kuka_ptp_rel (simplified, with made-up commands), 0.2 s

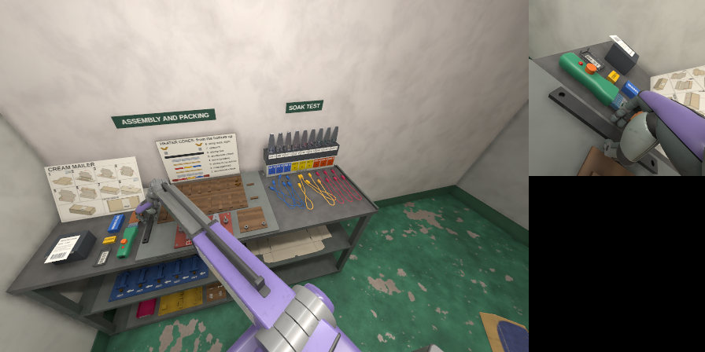R joints -4 84 315 34 -67 -68, 877 159 837, 0 0 -100, 46 89 0, 31, tips 15 24 122, 24 70 123, 6 70 123, -9 32 78, -18 32 70. Torso joints 626. Base. Camera 22 114 1618, 59 -52 -62, -66 -75 0

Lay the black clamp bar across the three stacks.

PTP_REL {A1 -0.03, A2 -0.50, A3 0.6, A4 0.12, A5 0.43, A6 -0.28}
GRIP(22.1)
SET_thumb({thumb_x 0.0, thumb_y 1.5, thumb_z 0.0})
SET_index({index_x 0.0, index_y -3.3, index_z 0.0})
SET_middle({middle_x 0.0, middle_y -2.8, middle_z 0.0})
